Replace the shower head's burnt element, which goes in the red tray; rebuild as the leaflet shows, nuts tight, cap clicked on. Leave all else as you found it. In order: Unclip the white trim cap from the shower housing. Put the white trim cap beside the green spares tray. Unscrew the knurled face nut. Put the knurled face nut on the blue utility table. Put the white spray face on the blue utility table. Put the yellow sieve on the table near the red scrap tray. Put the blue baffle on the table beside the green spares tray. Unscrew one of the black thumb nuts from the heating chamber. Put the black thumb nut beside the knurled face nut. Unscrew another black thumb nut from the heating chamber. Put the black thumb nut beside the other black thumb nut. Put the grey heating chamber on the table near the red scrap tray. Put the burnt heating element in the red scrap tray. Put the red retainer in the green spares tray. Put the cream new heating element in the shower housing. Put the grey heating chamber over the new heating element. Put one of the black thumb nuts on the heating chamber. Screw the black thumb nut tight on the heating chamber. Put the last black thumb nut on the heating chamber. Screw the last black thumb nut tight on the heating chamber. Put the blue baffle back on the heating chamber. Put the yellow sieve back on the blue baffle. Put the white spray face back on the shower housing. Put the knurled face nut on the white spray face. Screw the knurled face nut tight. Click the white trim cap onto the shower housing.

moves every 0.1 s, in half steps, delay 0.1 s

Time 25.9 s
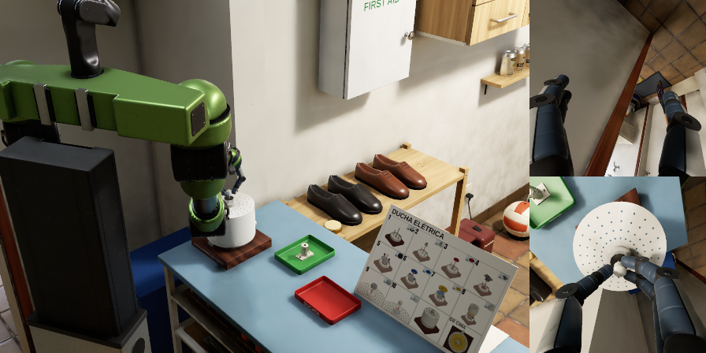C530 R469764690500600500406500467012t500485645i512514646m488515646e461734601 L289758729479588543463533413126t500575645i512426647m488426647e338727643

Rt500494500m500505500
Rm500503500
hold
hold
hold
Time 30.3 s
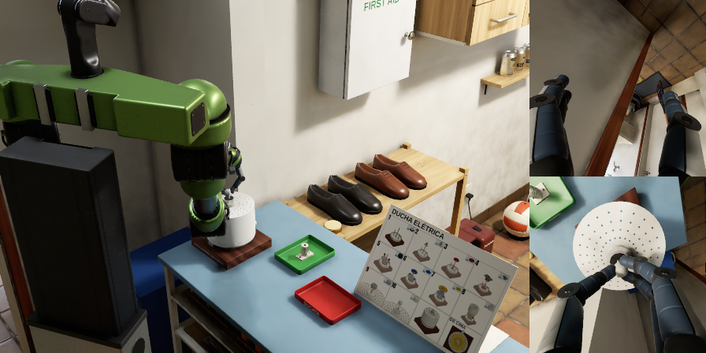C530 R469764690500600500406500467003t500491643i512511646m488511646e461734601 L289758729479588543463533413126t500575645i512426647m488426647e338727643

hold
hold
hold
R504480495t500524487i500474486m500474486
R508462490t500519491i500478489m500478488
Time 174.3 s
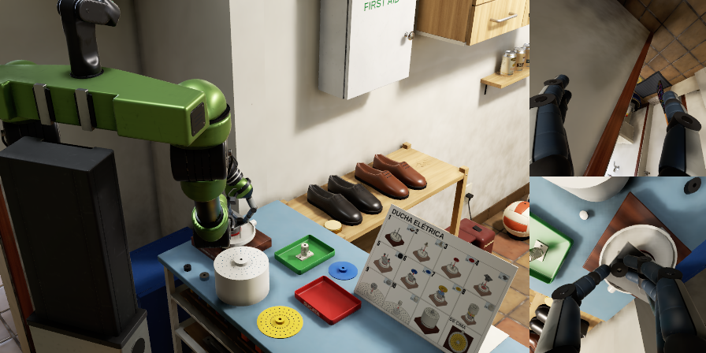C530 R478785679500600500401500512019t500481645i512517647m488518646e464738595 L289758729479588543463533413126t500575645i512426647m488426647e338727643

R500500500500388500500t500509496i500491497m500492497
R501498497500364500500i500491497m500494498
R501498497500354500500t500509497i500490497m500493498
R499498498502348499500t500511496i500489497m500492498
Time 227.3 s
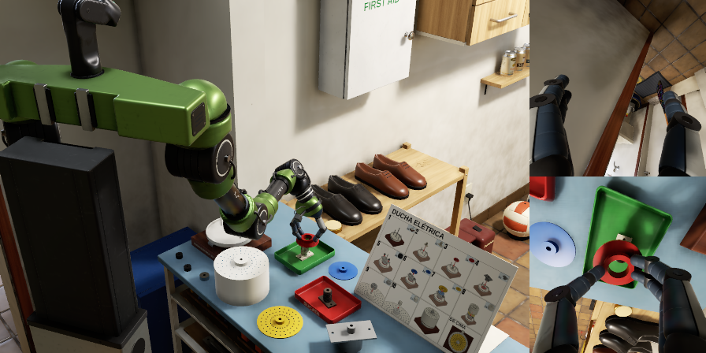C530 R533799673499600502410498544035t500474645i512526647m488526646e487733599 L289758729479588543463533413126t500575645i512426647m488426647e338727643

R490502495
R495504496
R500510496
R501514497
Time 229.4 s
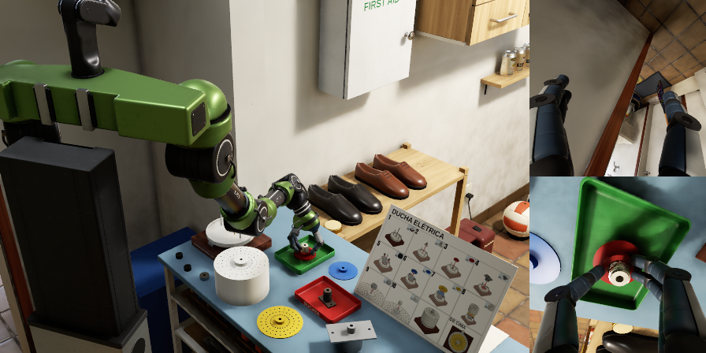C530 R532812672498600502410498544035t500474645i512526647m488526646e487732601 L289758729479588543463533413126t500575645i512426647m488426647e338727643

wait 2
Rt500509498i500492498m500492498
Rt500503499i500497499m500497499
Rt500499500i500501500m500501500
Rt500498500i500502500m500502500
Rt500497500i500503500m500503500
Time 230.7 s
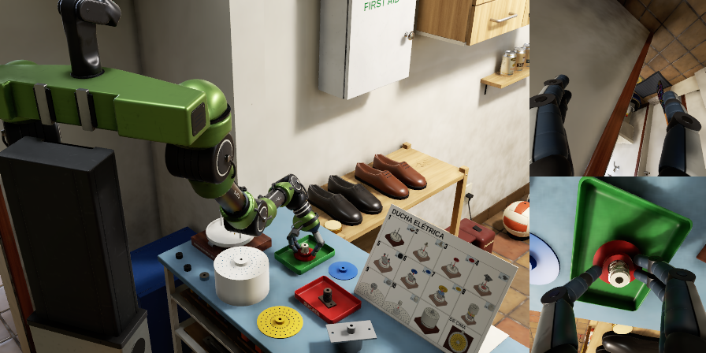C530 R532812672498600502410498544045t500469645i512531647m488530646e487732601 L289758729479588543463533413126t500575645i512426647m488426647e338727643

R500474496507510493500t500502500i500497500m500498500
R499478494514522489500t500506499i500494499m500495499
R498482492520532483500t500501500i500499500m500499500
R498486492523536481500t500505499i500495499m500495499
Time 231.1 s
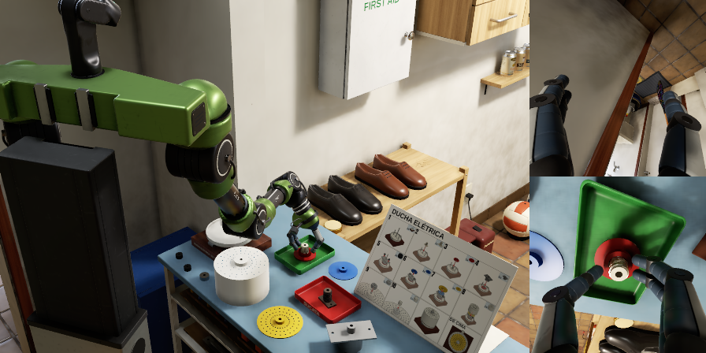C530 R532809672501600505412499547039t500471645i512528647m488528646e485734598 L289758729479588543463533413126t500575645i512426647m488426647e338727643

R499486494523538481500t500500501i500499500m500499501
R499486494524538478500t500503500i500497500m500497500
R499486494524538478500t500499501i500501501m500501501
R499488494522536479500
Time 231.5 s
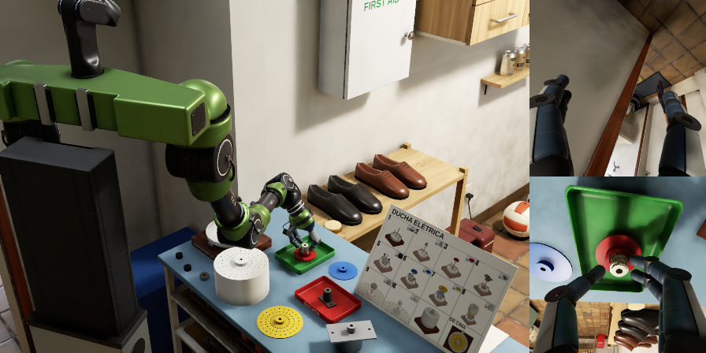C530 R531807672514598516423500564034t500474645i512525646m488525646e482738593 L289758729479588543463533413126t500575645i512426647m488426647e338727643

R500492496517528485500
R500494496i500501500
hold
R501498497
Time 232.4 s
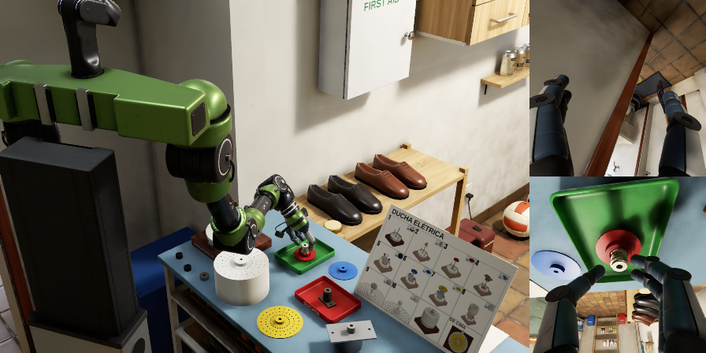C530 R531805672526594522435500576035t500473645i512526647m488526647e480740591 L289758729479588543463533413126t500575645i512426647m488426647e338727643

R501514497
R501512497
hold
R501504497
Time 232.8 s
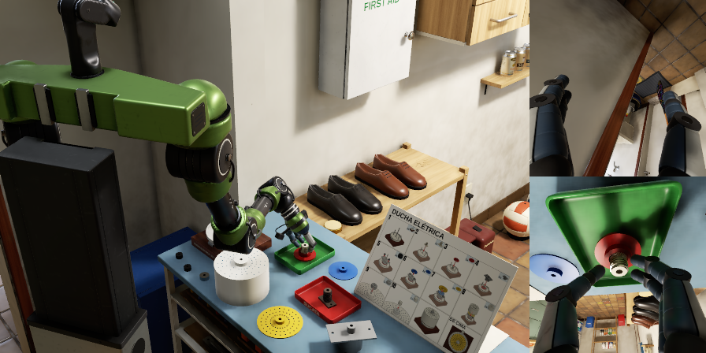C530 R531808672525594522434500576035t500473645i512526647m488526647e480739591 L289758729479588543463533413126t500575645i512426647m488426647e338727643

hold
hold
Rt500504500i500495500m500495500
Rt500505500i500494500
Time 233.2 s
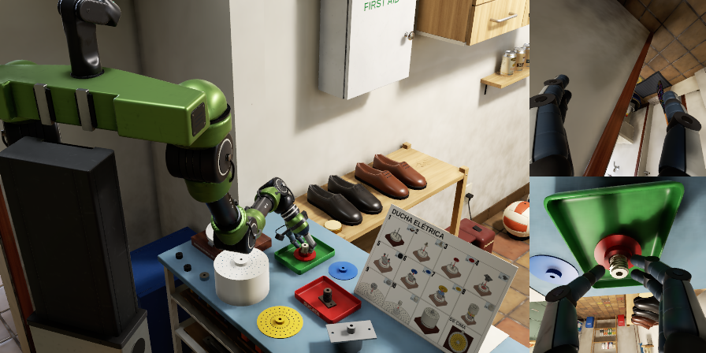C530 R531808672525594522434500575035t500474645i512526647m488526647e480739591 L289758729479588543463533413126t500575645i512426647m488426647e338727643

Rt500505500m500494500
Rt500505500i500494500m500494500
Rt500505500i500494500m500495500
Rt500505500i500494500m500494500
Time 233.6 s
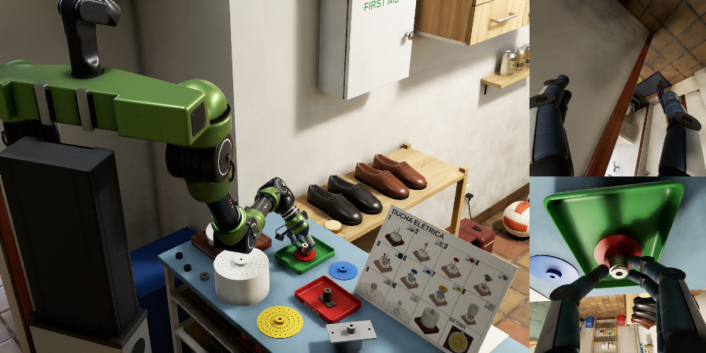C530 R531808672525594522434500575023t500479646i512519647m488519647e480739591 L289758729479588543463533413126t500575645i512426647m488426647e338727643

Rt500501500i500499500m500499500
Rt500506498i500495498m500495498
Rt500512495i500491496m500491496
Rt500516493i500488495m500487495
hold
Ri500489496m500487495
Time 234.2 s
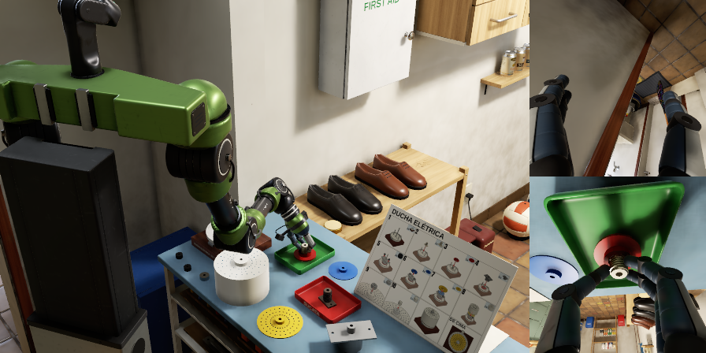C530 R531808672525594522434500575018t500482645i512516646m488518647e480739591 L289758729479588543463533413126t500575645i512426647m488426647e338727643

R501496497t500514495
R501494497
hold
R501494497
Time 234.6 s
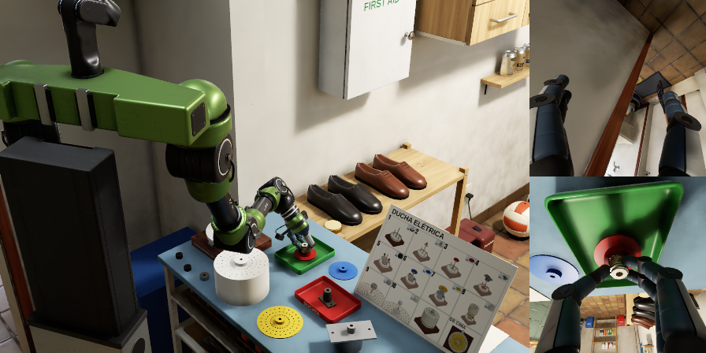C530 R531808672525594522434500575018t500482645i512516646m488518647e480739591 L289758729479588543463533413126t500575645i512426647m488426647e338727643

R501494497
R501492497
R501488497
R501478497
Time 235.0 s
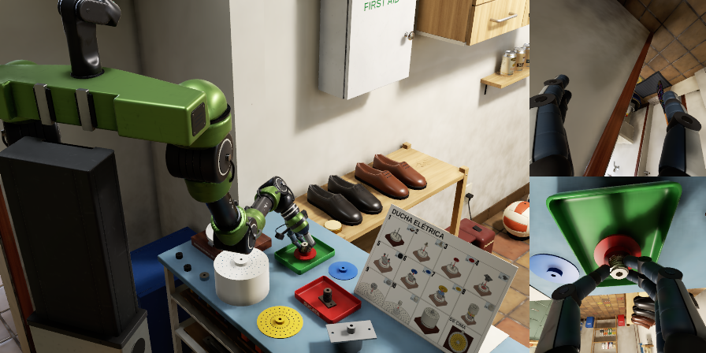C530 R531807672525594522434500575018t500482645i512516646m488518647e480740591 L289758729479588543463533413126t500575645i512426647m488426647e338727643

R501470497
R501460497
R503458498
R503466498
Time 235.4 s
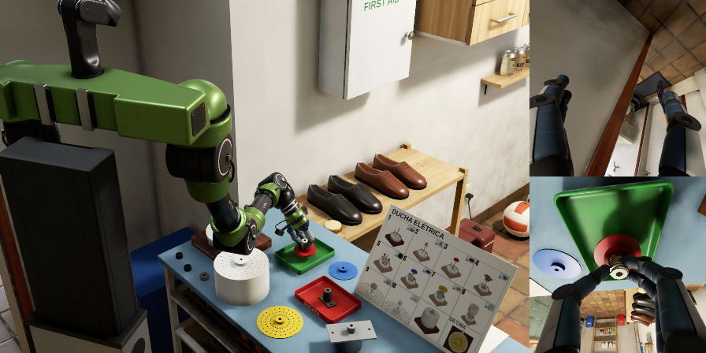C530 R531803672525594522434500575018t500482645i512516646m488518647e480740590 L289758729479588543463533413126t500575645i512426647m488426647e338727643

hold
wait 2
R501498497
hold
R499496498
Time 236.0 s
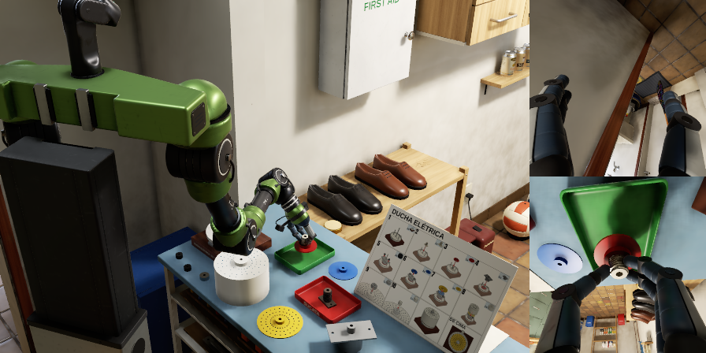C530 R531800672525594522434500575018t500482645i512516646m488518647e480740590 L289758729479588543463533413126t500575645i512426647m488426647e338727643

R488486500500496500500
R474470504500488500500
R454450509500476500500
R440432513501466502500
R434426515501456502500
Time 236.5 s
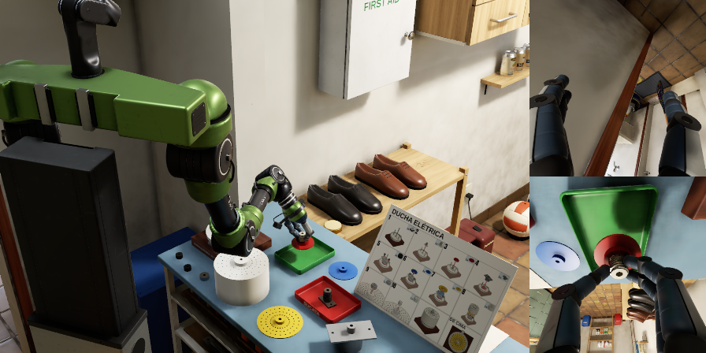C530 R528796673524594523431500572018t500482645i512516646m488518647e478741589 L289758729479588543463533413126t500575645i512426647m488426647e338727643

R434424515501452502500
R437428513498450501500
R440432513498450501500
R443436514498448501500
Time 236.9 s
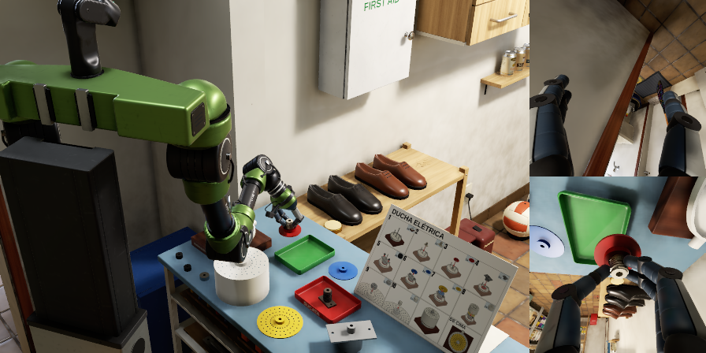C530 R517785676517594529415499553018t500482645i512516646m488518647e474743585 L289758729479588543463533413126t500575645i512426647m488426647e338727643

R445438513499448503500
R448440511499448503500
R448440511499450503500
R451442512498450501500
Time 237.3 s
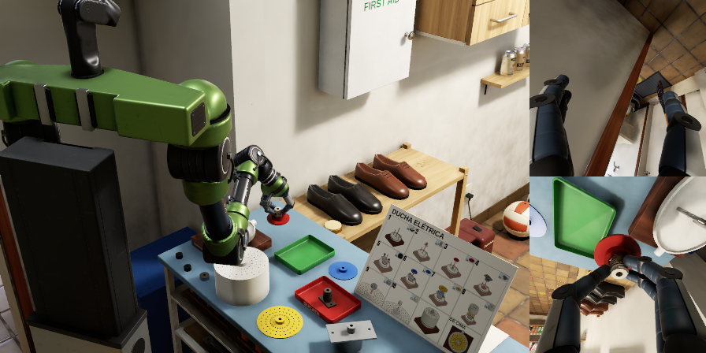C530 R508775678508595531404499528018t500482645i512516646m488518647e472744583 L289758729479588543463533413126t500575645i512426647m488426647e338727643

R451442512500450500500
R451442512500448500500
R447442514500448500500
R447442514498448501500
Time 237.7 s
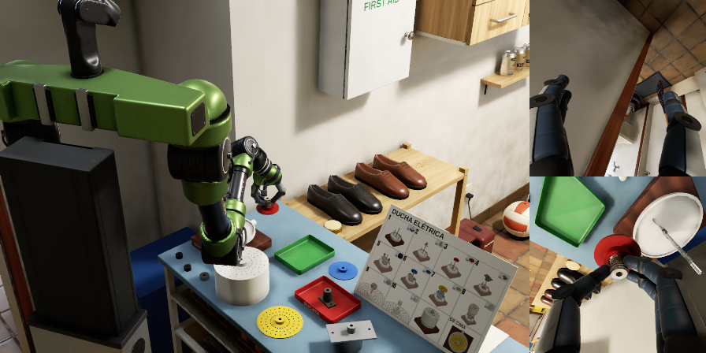C530 R500766681499595531400498501018t500482645i512516646m488518647e471744583 L289758729479588543463533413126t500575645i512426647m488426647e338727643

R446442515498450501500
R441444515498450501500
R435446517498448501500
R427448519498448501500
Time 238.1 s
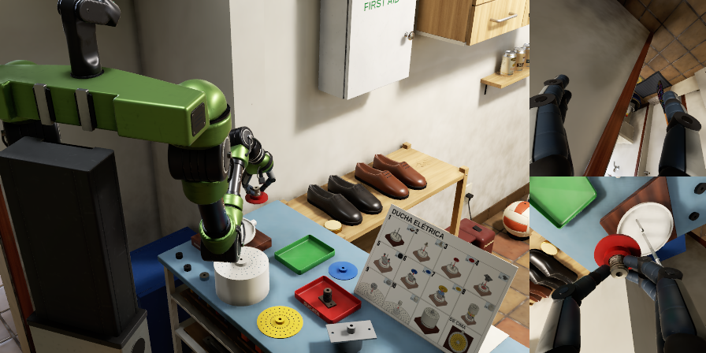C530 R491757683490595528404498474018t500482645i512516646m488518647e471743586 L289758729479588543463533413126t500575645i512426647m488426647e338727643

R421452520498448501500
R413466523498452501500
R413486523498454501500
R431512517500464500500
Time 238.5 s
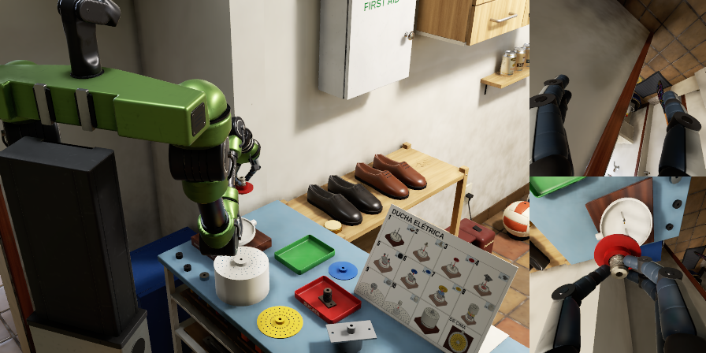C530 R479750687483596523415497448018t500482645i512516646m488518647e469741590 L289758729479588543463533413126t500575645i512426647m488426647e338727643

R454532509501474502500
R479532504
hold
hold
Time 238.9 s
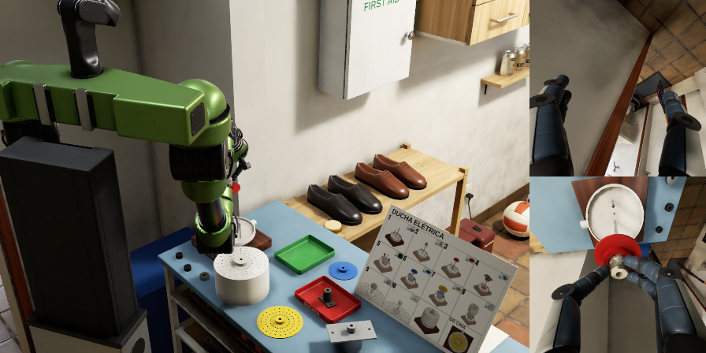C530 R469753689479596520424497435018t500482645i512516646m488518647e467741591 L289758729479588543463533413126t500575645i512426647m488426647e338727643

hold
hold
hold
R500506496499498498500
R500512496498498497500
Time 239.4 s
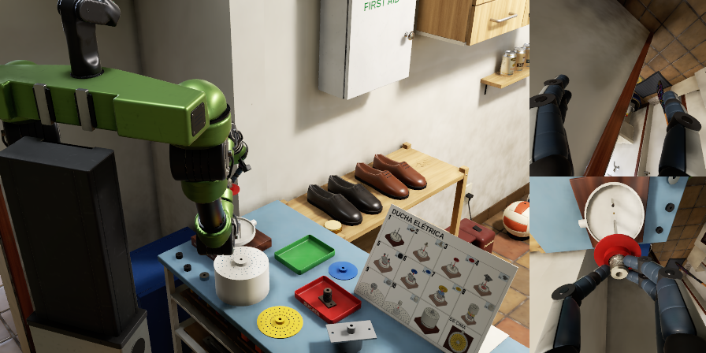C530 R469755690479596520425497434018t500482645i512516646m488518647e467741590 L289758729479588543463533413126t500575645i512426647m488426647e338727643

R500516496
R500514496
R502512496
R502510496
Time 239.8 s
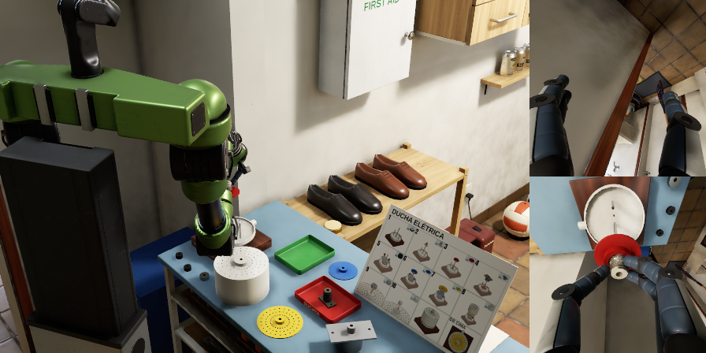C530 R469757689480596519425497433018t500482645i512516646m488518647e466741590 L289758729479588543463533413126t500575645i512426647m488426647e338727643

R502508496
R501508497
hold
hold
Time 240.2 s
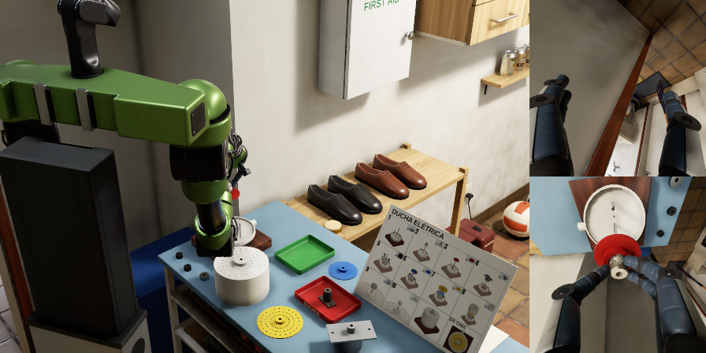C530 R469759689480596519425497433018t500482645i512516646m488518647e466742589 L289758729479588543463533413126t500575645i512426647m488426647e338727643

hold
hold
R502510496
R502524496
R502536496
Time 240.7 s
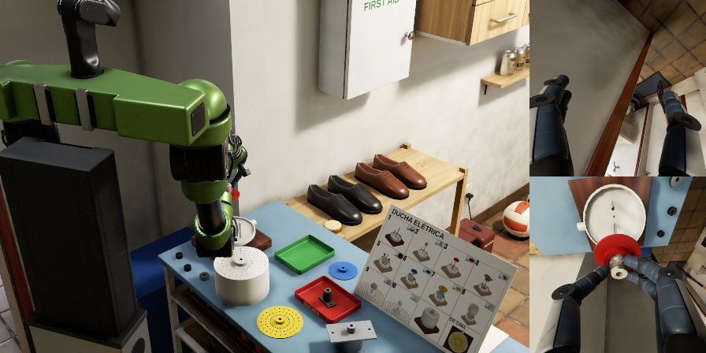C530 R469760689480596519425497433018t500482645i512516646m488518647e466742589 L289758729479588543463533413126t500575645i512426647m488426647e338727643

R502538496
R502528496
hold
hold
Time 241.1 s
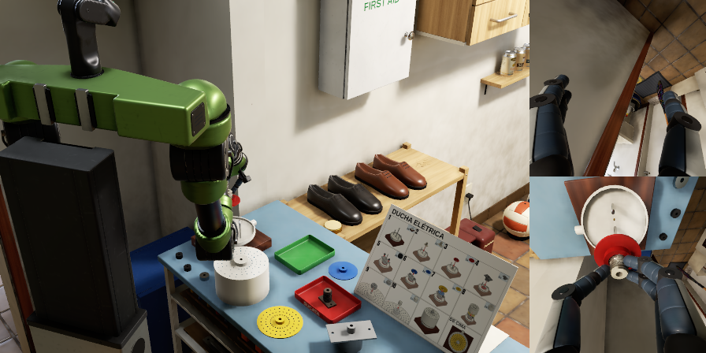C530 R469765689480596519425497433018t500482645i512516646m488518647e466743586 L289758729479588543463533413126t500575645i512426647m488426647e338727643

R501500497
hold
hold
R501514497
R501534497
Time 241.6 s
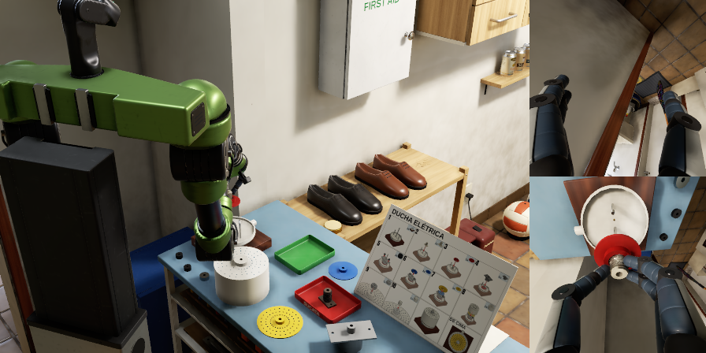C530 R469766689480596519425497433018t500482645i512516646m488518647e466743586 L289758729479588543463533413126t500575645i512426647m488426647e338727643

R502566496
R502588496
R502602496
R501600497
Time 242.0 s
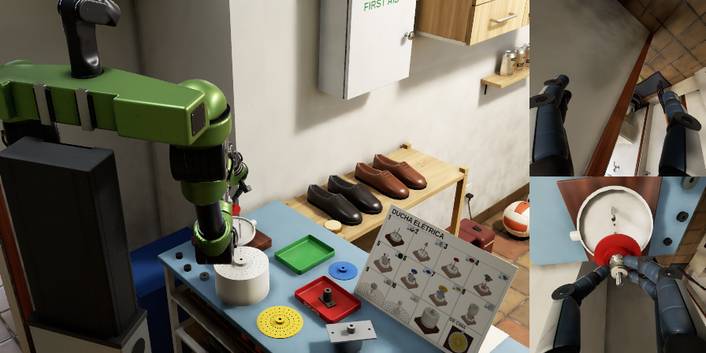C530 R469776689480596518425497433018t500482645i512516646m488518646e466744584 L289758729479588543463533413126t500575645i512426647m488426647e338727643

R501586497
R501570497
R501550497
R502536496
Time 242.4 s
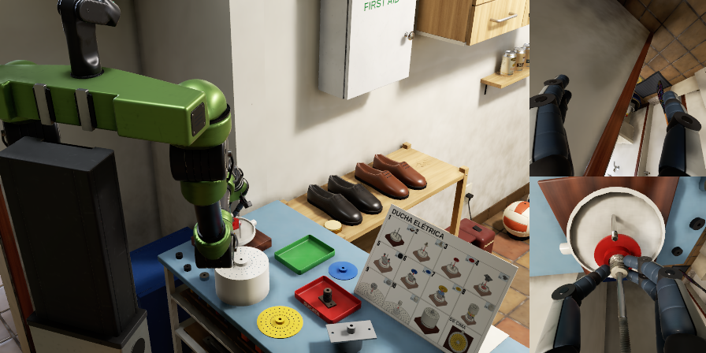C530 R469789689480596518426497433018t500482645i512516646m488518646e466745581 L289758729479588543463533413126t500575645i512426647m488426647e338727643

R501524497
R502518496
R501510497
hold
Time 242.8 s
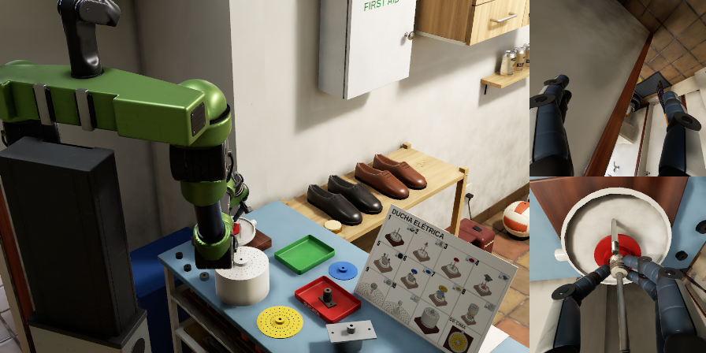C530 R469794689480596519426497433018t500482645i512516646m488518646e466745580 L289758729479588543463533413126t500575645i512426647m488426647e338727643

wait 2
Rt500507498i500494498m500493498
Rt500501500i500499500m500499500
Rt500499500i500502500m500501500
Rt500497500i500503500m500503500
Rt500496500i500504500m500504500
Rt500493500i500508500m500507500
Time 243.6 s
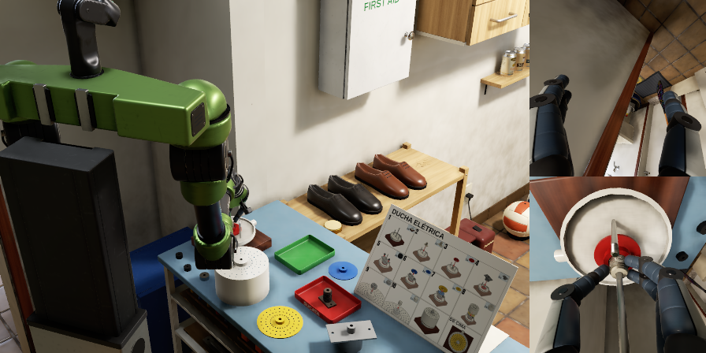C530 R469794689480596519425497433022t500480645i512518647m488520647e466745580 L289758729479588543463533413126t500575645i512426647m488426647e338727643

hold
Rm500504500
Ri500502500
hold
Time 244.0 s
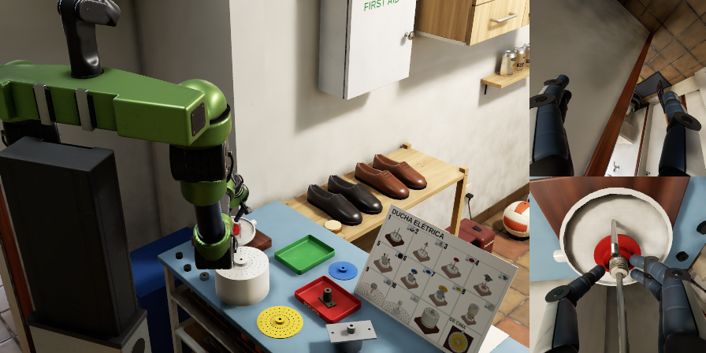C530 R469794689480596519425497433035t500473645i512525647m488526647e466745580 L289758729479588543463533413126t500575645i512426647m488426647e338727643

R502486496
R501462497
R501426497
R502390499
